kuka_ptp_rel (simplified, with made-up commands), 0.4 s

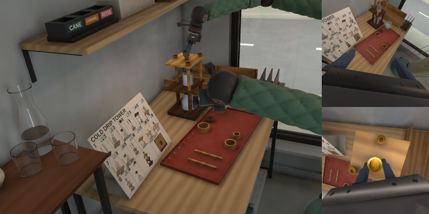R joints 101 40 -98 90 -96 74 -134, 936 -201 361, 34 3 -94, 9 -100 0, 37. L joints 91 77 -83 95 134 -72 -63, 760 486 431, 17 -75 -64, -97 -22 0, 110. Torso joints 762. Camera 710 1385 927, 21 -85 -49, -98 -20 -9

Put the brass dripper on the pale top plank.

R: PTP_REL {A1 -0.58, A2 0.05, A3 -0.19, A4 0.14, A5 -0.51, A6 -0.53, A7 0.22}
R: GRIP(28.9)
